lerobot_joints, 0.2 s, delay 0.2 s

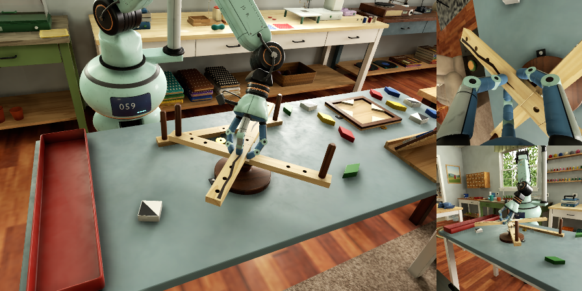R joints -33 42 90 -57 49 -60, 551 203 906, 42 -42 -81, -57 57 -59, 25, tips 0 -12 142, 23 10 145, -23 10 145. Torso joints 279. Base. Camera 1099 -121 1371, -74 35 -58, 39 92 6
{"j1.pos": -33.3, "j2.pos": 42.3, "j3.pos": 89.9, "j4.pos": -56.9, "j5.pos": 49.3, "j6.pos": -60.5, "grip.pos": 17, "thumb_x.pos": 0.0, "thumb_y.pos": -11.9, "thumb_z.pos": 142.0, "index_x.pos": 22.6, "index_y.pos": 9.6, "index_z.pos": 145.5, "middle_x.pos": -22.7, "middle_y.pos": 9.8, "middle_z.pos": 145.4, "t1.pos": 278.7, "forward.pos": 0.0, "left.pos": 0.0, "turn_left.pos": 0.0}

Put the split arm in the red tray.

{"j1.pos": -32.2, "j2.pos": 38.7, "j3.pos": 92.1, "j4.pos": -55.0, "j5.pos": 51.2, "j6.pos": -60.6, "grip.pos": 7, "thumb_x.pos": 0.0, "thumb_y.pos": -13.2, "thumb_z.pos": 143.3, "index_x.pos": -12.4, "index_y.pos": 2.6, "index_z.pos": 125.5, "middle_x.pos": 12.3, "middle_y.pos": 2.8, "middle_z.pos": 125.4, "t1.pos": 278.8, "forward.pos": 0.0, "left.pos": 0.0, "turn_left.pos": 0.0}
